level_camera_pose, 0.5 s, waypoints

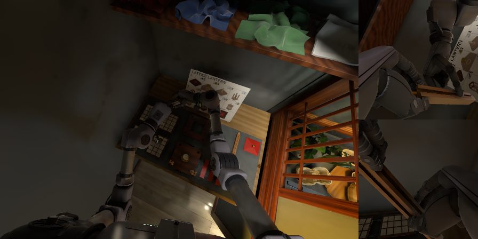R -27 658 356, -61 77 -18, -60 -30 74, 18, tips 15 30 124, 22 63 126, 5 63 126, -12 43 56, -28 40 51. L -63 578 296, 7 67 74, -68 57 -46, 16, tips 14 -29 124, 22 -60 125, 5 -60 125, -11 -40 59, -27 -38 54. Base. Camera 949, 0 93 36, 100 0 0
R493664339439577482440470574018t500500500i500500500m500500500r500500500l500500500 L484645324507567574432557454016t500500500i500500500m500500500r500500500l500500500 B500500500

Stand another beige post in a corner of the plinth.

R495663339439577482440470574037t500488500i501511500m500511500r500498505l500499506 L484644324507567574432557454001t504469487i499514494m500517492r500499498l500499498
